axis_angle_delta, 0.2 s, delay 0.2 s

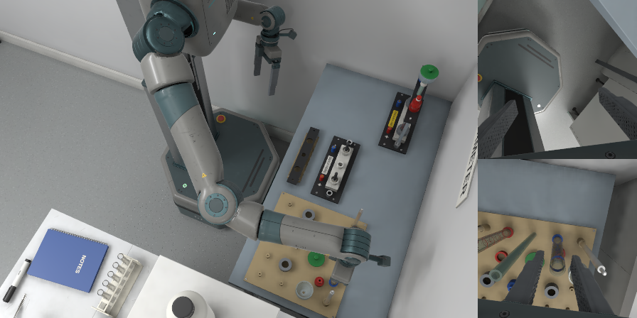R 693 -478 946, 0 0 -100, 1 -100 0, 42. L 200 116 837, 3 -39 -92, 71 -64 29, 128. Base. Camera 635 -850 2309, -24 38 -89, 91 41 -6

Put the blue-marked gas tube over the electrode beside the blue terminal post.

right position: 0.0 0.0 -0.1; rotation: 0.12 0.02 0.99 0.5; gripper: 0.2
left position: 0.0 0.0 0.0
base: 0.0 0.0 0.0
